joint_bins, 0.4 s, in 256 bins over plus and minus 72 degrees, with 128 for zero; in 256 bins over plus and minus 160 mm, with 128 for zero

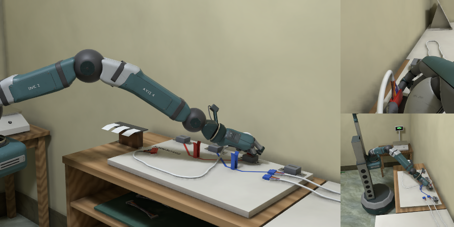R joints 55 61 63 -4 59, 563 -661 47, 73 -15 -67, -15 -99 6, 13, tips 18 27 107, 17 65 109, 6 45 62. Torso joints 479. Base. Camera -754 -1106 505, 84 48 -24, 50 -86 2

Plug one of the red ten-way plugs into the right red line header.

128 130 128 126 128 0 128 128 128 128 128 128 128 128 128 128 128 128 128
